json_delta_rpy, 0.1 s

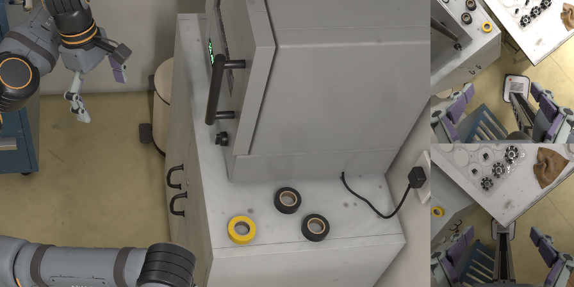R 605 31 1193, 0 0 -100, 0 -100 0, 106. L 252 290 1239, 33 0 -94, 13 -99 4, 106. Camera 802 -267 2231, -28 51 -82, 79 60 11

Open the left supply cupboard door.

{"right": {"position": {"x": -0.1, "y": 0.1, "z": 0.5}}, "left": {"position": {"x": 0.0, "y": -0.1, "z": 0.0}, "grip": 0.96}}
